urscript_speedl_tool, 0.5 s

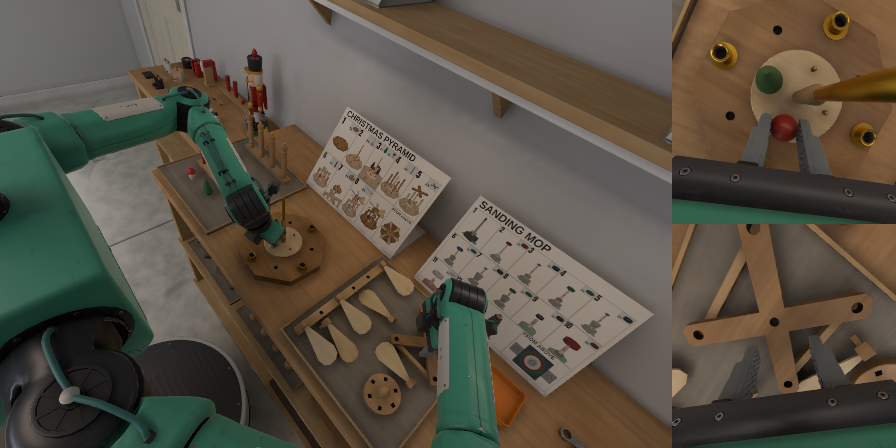R 318 716 287, 0 100 1, -6 1 -100, 52. L -79 698 539, 20 93 31, 84 0 -55, 27. Base. Camera 773, 11 74 66, 99 -14 0

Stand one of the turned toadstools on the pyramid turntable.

speedl(in_tool([0.000, 0.000, 0.000, 0.00, 0.00, 0.00]), a=5) # right
rq_move(134) # right
speedl(in_tool([-0.001, -0.001, -0.001, -0.01, -0.01, 0.00]), a=5) # left
rq_move(157) # left
set_base([0.000, 0.000, 0.000])
